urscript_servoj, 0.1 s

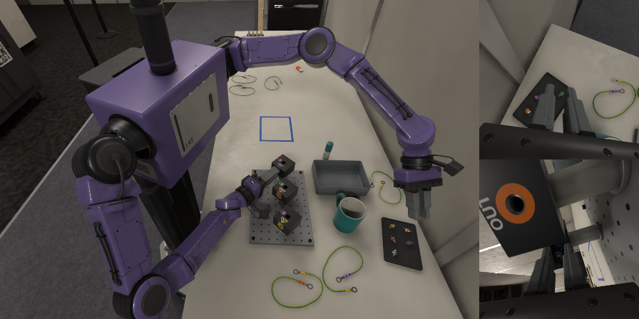R joints 35 36 83 114 96 -28 50, 314 120 82, 37 93 0, -12 5 -99, 17. L joints 108 11 33 54 10 -40 130, 725 82 168, 38 -52 -76, -81 -58 -1, 17. Torso joints 778. Base. Camera 476 -423 756, -33 60 -73, 89 45 -3
servoj([0.6111, 0.6266, 1.4516, 1.9837, 1.6750, -0.4824, 0.8692]) # right
rq_move(209) # right
servoj([1.8801, 0.1897, 0.5743, 0.9456, 0.1684, -0.6937, 2.2675]) # left
rq_move(209) # left
set_torso([0.778])
set_base([0.000, 0.000, 0.0000])

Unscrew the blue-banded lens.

servoj([0.6114, 0.6270, 1.4522, 1.9833, 1.6739, -0.4817, 0.8806]) # right
